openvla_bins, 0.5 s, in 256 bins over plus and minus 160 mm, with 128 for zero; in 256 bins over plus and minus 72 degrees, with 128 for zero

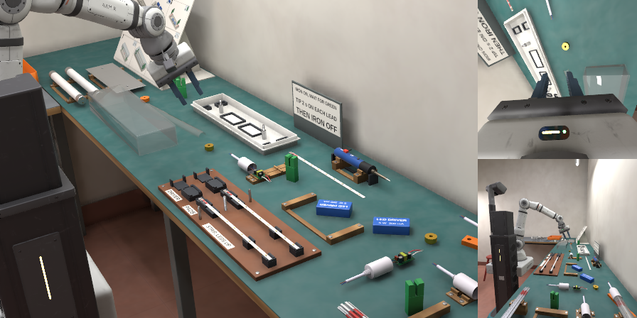R -118 -158 1759, 41 68 61, -84 54 -3, 36. Base. Camera 761, -8 -90 -43

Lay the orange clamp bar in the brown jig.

128 128 128 128 128 128 84 20 128 127
